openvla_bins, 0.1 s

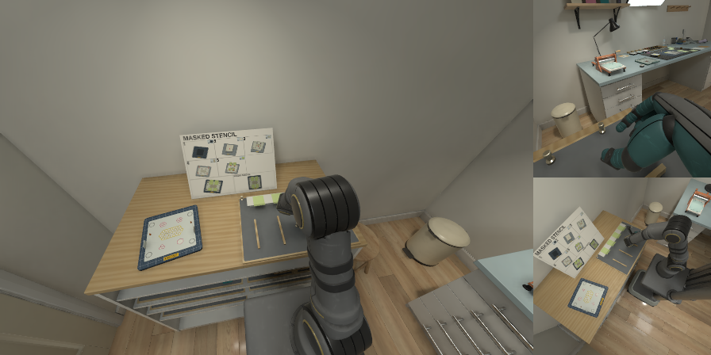R 249 143 700, 51 10 85, 74 46 -49, 16, tips 13 19 105, 13 59 106, 5 37 62. Base. Camera 660, 0 -74 -68

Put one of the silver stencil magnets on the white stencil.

137 134 128 128 132 132 52 128 128 128 128 128 128 128 128 128 128 128 128
